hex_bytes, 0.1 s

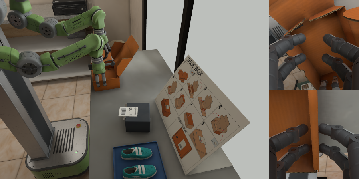R -207 608 809, -1 100 0, 22 0 -98, 14, tips 18 -16 145, 18 14 144, -18 14 144, -18 -15 144. L -221 533 1000, -3 100 1, 96 3 -27, 26, tips 19 21 147, 18 -21 147, -18 -21 146, -18 21 147. Base. Camera 658, -1 63 78, 100 2 0

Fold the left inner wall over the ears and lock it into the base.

800800800800800800E1B80081F8068007E380180080080080081D8028917BF81D7F17EF72ACD980080080080080080080080080080080D800800800800
